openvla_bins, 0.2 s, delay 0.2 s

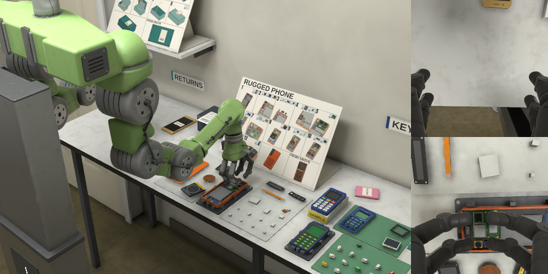R 111 144 1794, 12 89 44, -66 40 -63, 17, tips 18 -16 130, 18 16 131, -18 17 131, -18 -16 131. L -287 -121 2036, 3 86 50, 75 31 -59, 126, tips 18 74 147, 18 -74 147, -18 -74 147, -18 74 147. Base. Camera 1077, -3 -86 -50

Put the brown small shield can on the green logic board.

140 131 121 124 112 113 35 128 128 128 128 129 128 128 128 128 128 127 128 128 128 128 128 128 128 255 128 128 128 128 128 128 128 128 128 128 128 128 128 128 128
